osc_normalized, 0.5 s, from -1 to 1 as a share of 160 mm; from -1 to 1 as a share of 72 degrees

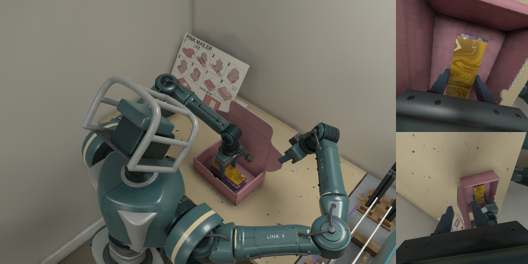R 502 -181 231, 3 46 -89, -100 3 -1, 41. L 423 8 46, 1 0 -100, -100 2 -1, 54. Base. Camera -222 -492 1089, 48 51 -71, 73 -68 1

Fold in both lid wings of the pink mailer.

[0.000, 0.000, 0.000, 0.000, 0.000, 0.000, 0.26, 0.000, -0.001, 0.010, 0.000, 0.000, 0.000, -0.22, 0.000, 0.000, 0.000]
